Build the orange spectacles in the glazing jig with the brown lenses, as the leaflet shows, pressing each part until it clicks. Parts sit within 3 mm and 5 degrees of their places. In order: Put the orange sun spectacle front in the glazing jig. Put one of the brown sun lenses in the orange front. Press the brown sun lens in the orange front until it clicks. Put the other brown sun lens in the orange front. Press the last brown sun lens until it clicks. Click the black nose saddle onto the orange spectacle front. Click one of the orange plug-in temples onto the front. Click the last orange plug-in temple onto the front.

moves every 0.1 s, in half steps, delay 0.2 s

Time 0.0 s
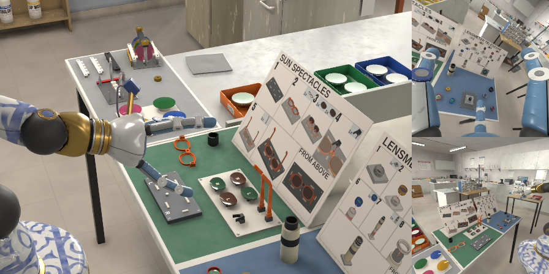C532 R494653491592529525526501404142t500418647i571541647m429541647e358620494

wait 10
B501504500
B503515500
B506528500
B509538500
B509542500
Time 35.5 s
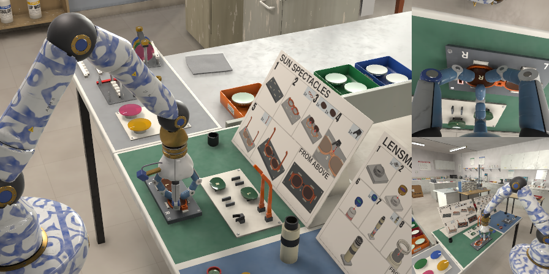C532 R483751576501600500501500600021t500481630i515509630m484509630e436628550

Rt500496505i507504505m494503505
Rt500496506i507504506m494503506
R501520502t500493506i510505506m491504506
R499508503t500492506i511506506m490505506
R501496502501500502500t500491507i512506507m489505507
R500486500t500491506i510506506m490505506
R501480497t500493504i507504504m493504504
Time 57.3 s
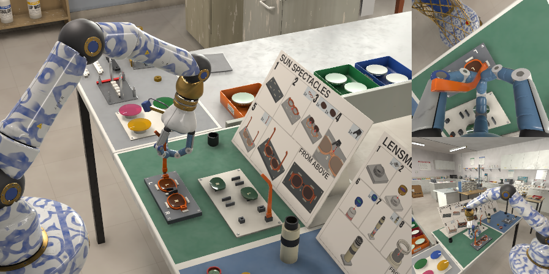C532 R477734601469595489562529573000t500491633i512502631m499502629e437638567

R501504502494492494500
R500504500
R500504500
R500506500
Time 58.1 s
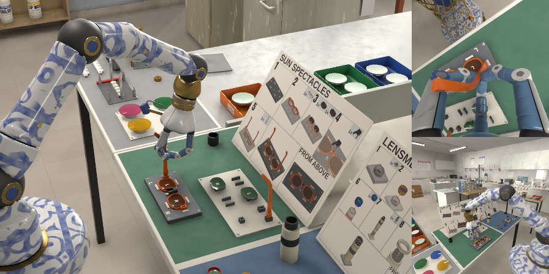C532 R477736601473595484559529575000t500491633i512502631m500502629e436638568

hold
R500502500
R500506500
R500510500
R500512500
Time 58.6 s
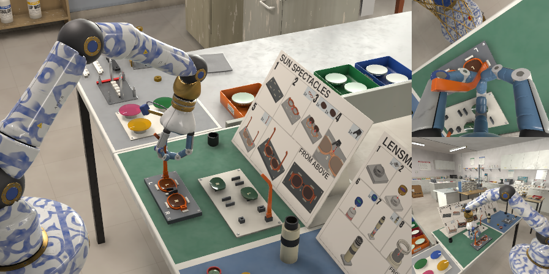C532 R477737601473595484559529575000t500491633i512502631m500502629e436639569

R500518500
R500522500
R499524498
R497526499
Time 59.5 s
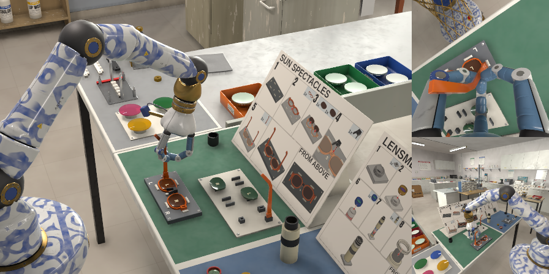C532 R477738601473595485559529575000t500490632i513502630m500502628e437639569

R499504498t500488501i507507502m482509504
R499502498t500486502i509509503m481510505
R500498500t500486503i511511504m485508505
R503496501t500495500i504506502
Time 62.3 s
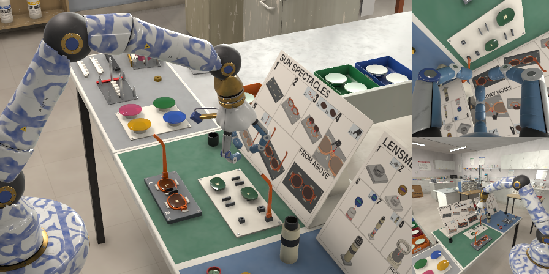C532 R526710566513599505561488578030t500477632i520512633m480512632e443631546

R531522468497500511500
R514516484
hold
hold
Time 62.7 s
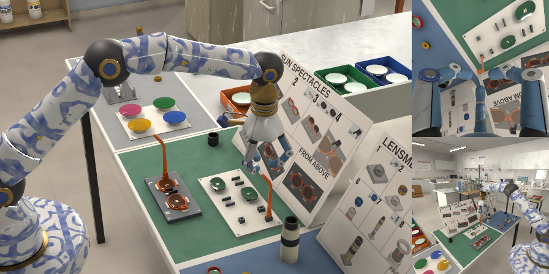C532 R533713558500600500562500579030t500477632i520512633m480512632e453640545

hold
R506514503t500505500i496498500m504498500
R512532505500502500500
R517552507i496498500m504497500
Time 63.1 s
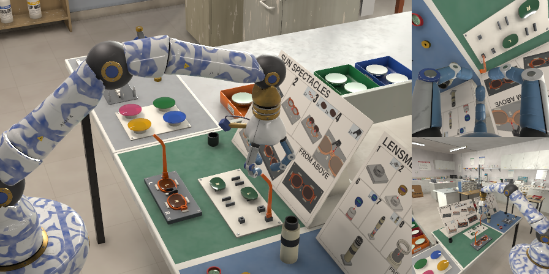C532 R534714557500600500562500579030t500477632i520512633m480512632e454640544

R523562508500502500500t500501499i497498498m503498498
R520570508t500509494i487492491m513492491
R516570505t500500499i498499499m502499499
R508558502t500507496i489494493m511494493
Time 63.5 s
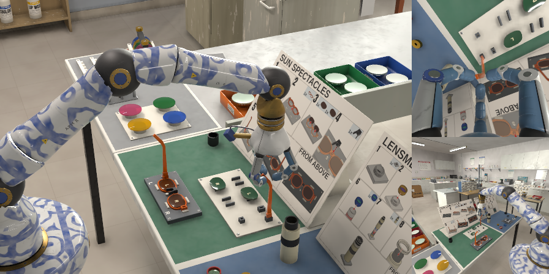C532 R538725558500600500563500578019t500482632i515509631m485509631e460648546

R503542501t500497504i505503505m494503505
R498522501
R498510501t500496504i508504506m492505506
Ri504502502m496502502
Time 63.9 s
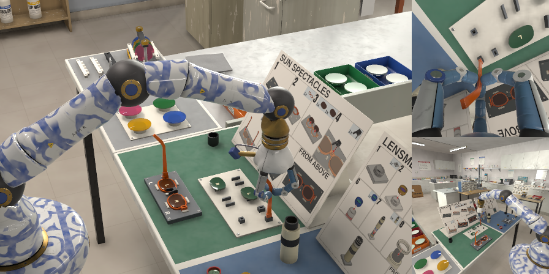C532 R539736559500600500563500578008t500486631i510506629m490505629e462652547

Ri501501500
Rm501500500
Rt500504500i497499500m503499500
Rt500506499i496497500m505498500
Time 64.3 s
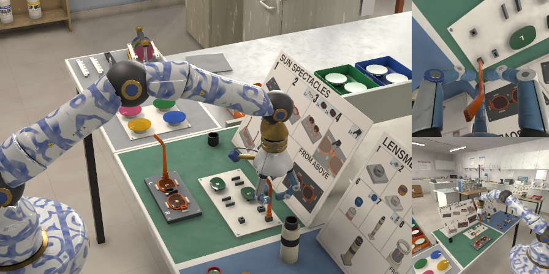C532 R539737559500600500563500578019t500483633i515509633m485508633e462652547

Ri496497500m504497500
Rt500505500i496497500m504497500
Rt500504500i495498500m504497500
Rt500504500i495498500m505497500
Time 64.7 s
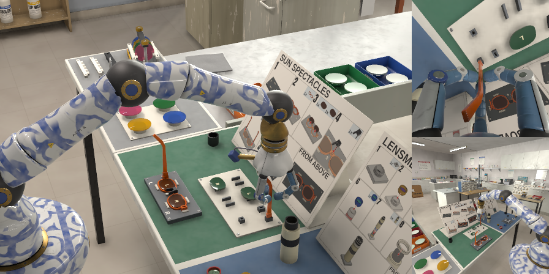C532 R539737559500600500563500578009t500488632i511506633m489506633e462652547

Rt500499500i500500499m505497500
Rt500505496i493495494m507496494
Rt500514488i481489481m518490481
Rt500518485i476487476m521489476
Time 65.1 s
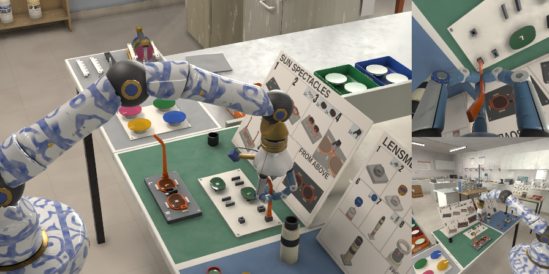C532 R539737559500600500563500578004t500490633i510506634m493504634e462652547

R500498500i477487477m520489478
R500496500m521488478
R500492500t500518485i476486476m521487476
R500486500i475486475
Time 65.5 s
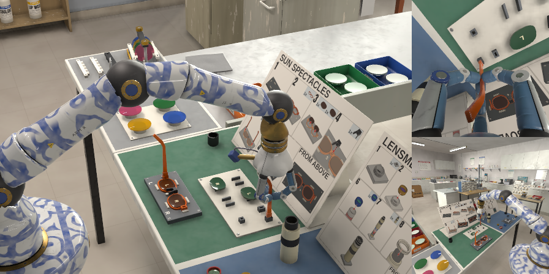C532 R539737559500600500563500578002t500491632i509505632m493504632e462652547

R500482500t500519484i475486474m522487475
R500478500m522486474e495496507
R500476500t500519483i474485473m523486473e494494506
R500476500t500520483i474485472
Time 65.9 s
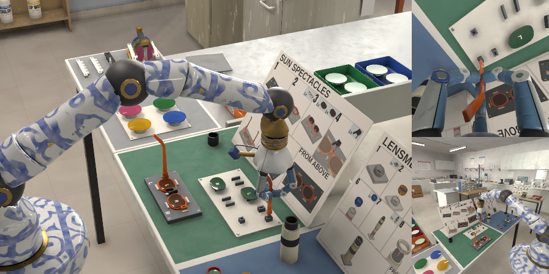C532 R539734559500600500563500578002t500491632i509505632m493504632e461651546

R499480498t500520482i473484471m524485471
R500488500i473484470
Rt500521481i473484469m524485470
Ri472484469m525485469
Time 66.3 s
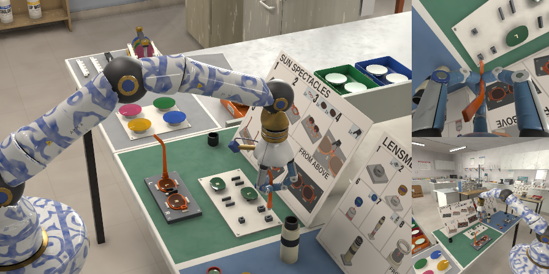C532 R539729559500600500563500578002t500491632i509505633m493504632e460649547

Rt500522480i472483468m525484468
R497498499i471483467m526484467
R489488501501500497500t500523479i471483466m526484466
R477476503501500493500i471483465
R456470507504500482500
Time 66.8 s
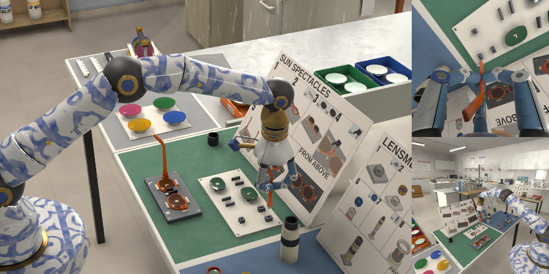C532 R539729559500600500563500578002t500491632i509505633m493504633e459648547

R439472509507500474500
R430478510511500469500
R428484509511500469500
R417492510510500472500
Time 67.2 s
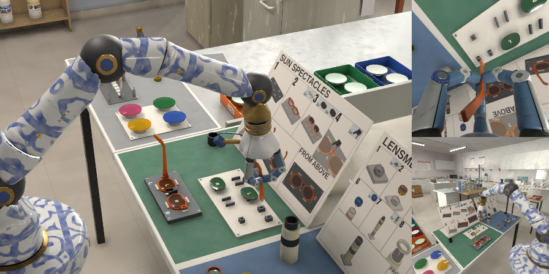C532 R532724561512599503562490578002t500492632i509505633m493504632e448635547

R405496514509498479500
R404502515504498498500
R411508516495500521500
R427514516490500532500
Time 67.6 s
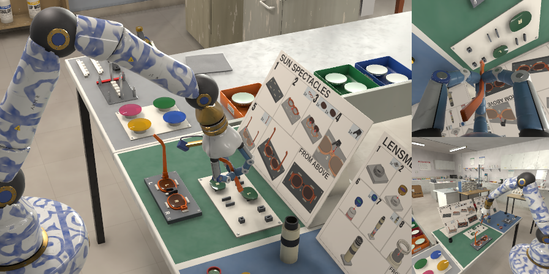C532 R513722564532594511557471577002t500492633i509505633m493504632e425619540

R435516514487500536500
R440522511485500535500
R442530510486498533500
R455534508490500524500
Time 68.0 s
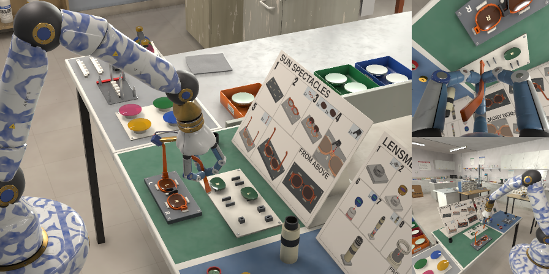C532 R497725567513599505562488578002t500492633i509505633m493504632e424619543

R467530506496500514500
R483518502
R494506501499500503500
hold
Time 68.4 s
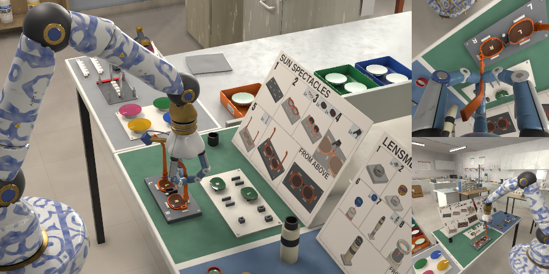C532 R488731568499600499562501578002t500492633i509505633m493504632e426621546

Rt501523478
R502500499
R502504499497500499500
R501508497
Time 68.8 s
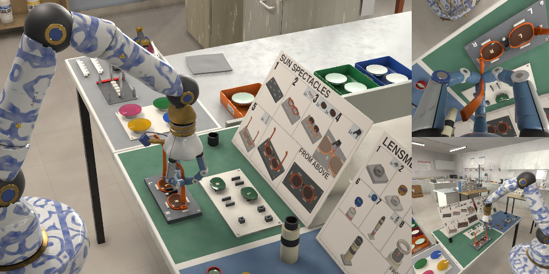C532 R488732568498600499562502578002t500492633i509505633m493504632e427621546

R502508499497500499500
R501506497
R500504500
R500506500
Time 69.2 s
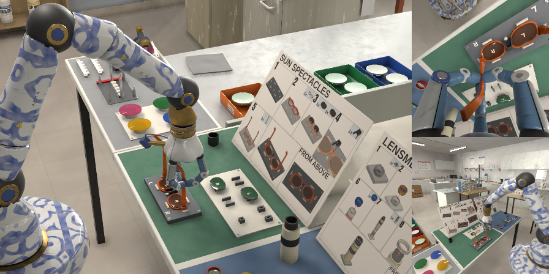C532 R488733568499600497562503578002t500492633i509505633m493504632e427622547

R500506500
R500508500
R500510500
R500514500
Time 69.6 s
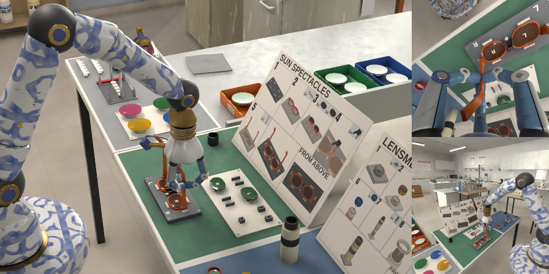C532 R488734568499600497562503578002t500492633i509505633m493504632e428622548

R500514500
R500518500
R500522500
R498524501
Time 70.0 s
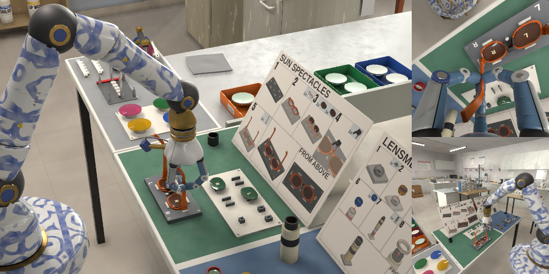C532 R488735568499600497562502578002t500492632i509506632m493504632e428622548

hold
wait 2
R500516500t500518485i476486476m522487476
R500510500t500507495i490494493m509495493
R498506501t500499500i499500500m501500500
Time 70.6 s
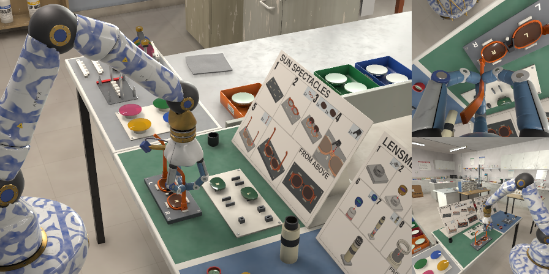C532 R488735568499600498562502578002t500491632i510506632m493504632e429622548

R498504501t500499500i501501500m499501500
R500502500t500498500m498501500
R500500500t500497500i502501500m498501500
R503498501t500494500i505503500m494504500
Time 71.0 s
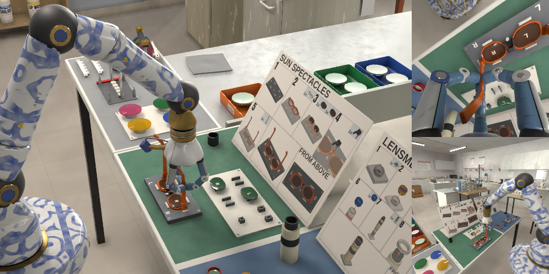C532 R488736568499600497562503578004t500490632i511506632m492505632e428623548

R508496498t500489500i511506500m489506500
R520494496t500485502i513508501m486508501
R536490495t500483502i515508503m484509502
R553476493t500485506i514508508m485509507
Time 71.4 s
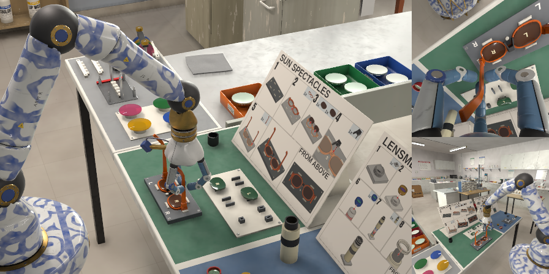C532 R489735568499600497562503578017t500484632i515509632m487508632e429623548

R563462487502500495500t500490505i509505506
R552450484505500484500m494503505
R534446480507500471500
R527444474509500466500
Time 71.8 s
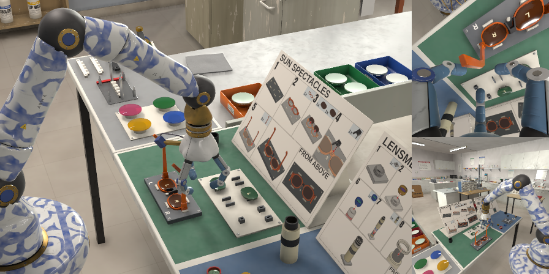C532 R499731566500600498562502578056t500465638i532518639m469518638e433624548

R527446465509500466500
R528450455509500466500
R527454449508500468500t500499501
R524464451508500468500
